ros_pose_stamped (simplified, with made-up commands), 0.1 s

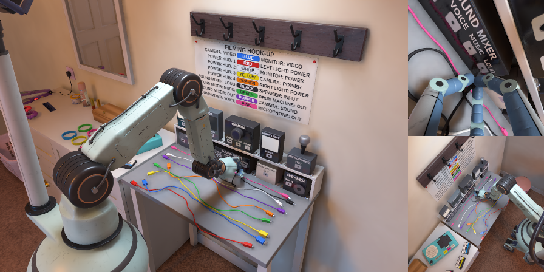R 629 -63 47, 85 -3 -52, 23 -87 43, 4, tips 0 -12 146, 5 2 143, -10 9 147. Base. Camera -289 -666 863, 65 56 -51, 64 -77 -4
pose: {position: {x: 0.6286, y: -0.0625, z: 0.0475}, orientation: {x: 0.846, y: 0.212, z: 0.470, w: 0.134}}
gripper: {position: 0.0040}
thumb: {thumb_x: 0.0000, thumb_y: -0.0117, thumb_z: 0.1460}
index: {index_x: 0.0046, index_y: 0.0021, index_z: 0.1428}
middle: {middle_x: -0.0097, middle_y: 0.0089, middle_z: 0.1466}
base: {forward: 0.0000, left: 0.0000, turn_left: 0.000}

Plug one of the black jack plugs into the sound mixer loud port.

pose: {position: {x: 0.6289, y: -0.0615, z: 0.0476}, orientation: {x: 0.844, y: 0.212, z: 0.473, w: 0.136}}
gripper: {position: 0.0000}
thumb: {thumb_x: 0.0010, thumb_y: -0.0054, thumb_z: 0.1429}
index: {index_x: 0.0046, index_y: 0.0018, index_z: 0.1429}
middle: {middle_x: -0.0017, middle_y: 0.0008, middle_z: 0.1415}
base: {forward: -0.0002, left: 0.0000, turn_left: 0.000}
